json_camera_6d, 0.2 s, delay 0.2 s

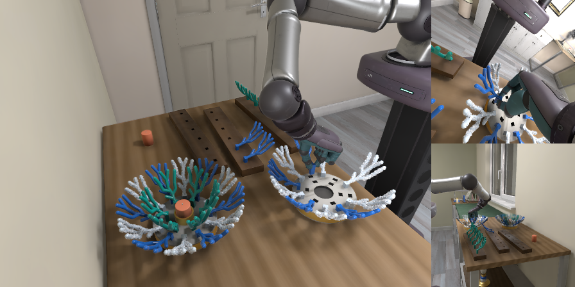R 243 50 675, 7 78 62, 97 -19 13, 1, tips 15 34 124, 16 55 125, 7 45 63, -10 43 56, -22 42 51. Base. Camera 508, -6 -82 -57
{"arm": {"position": [0.243, 0.050, 0.675], "rotation": [-0.215, -0.594, 0.775, 0.974, -0.189, 0.125], "gripper": 0.001, "thumb": [0.015, 0.034, 0.124], "index": [0.016, 0.055, 0.125], "middle": [0.007, 0.045, 0.063], "ring": [-0.010, 0.043, 0.056], "little": [-0.022, 0.042, 0.051]}, "base": [0.000, 0.000, 0.000]}

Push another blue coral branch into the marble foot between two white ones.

{"arm": {"position": [0.243, 0.059, 0.685], "rotation": [-0.210, -0.586, 0.783, 0.975, -0.181, 0.126], "gripper": 0.000, "thumb": [0.017, 0.048, 0.120], "index": [0.018, 0.041, 0.120], "middle": [0.007, 0.045, 0.063], "ring": [-0.010, 0.043, 0.056], "little": [-0.022, 0.042, 0.051]}, "base": [0.000, 0.000, 0.000]}
